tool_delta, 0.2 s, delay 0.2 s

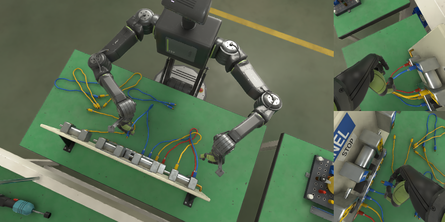R -184 1073 144, 37 77 -51, -76 57 31, 2, tips 18 34 106, 19 57 108, 7 45 62, -10 43 55, -23 42 50. L 176 1028 16, -60 80 -5, -77 -57 28, 15, tips 17 -26 106, 17 -68 107, 6 -44 74, -10 -41 66, -21 -39 59. Base. Camera 2110, 0 97 24, 100 0 0

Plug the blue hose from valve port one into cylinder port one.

R500500500500500500498t501510495i502490494m500501500r500500500l500500500 L500500500500500500499t500500500i500500500m499500500r500500499l500500500
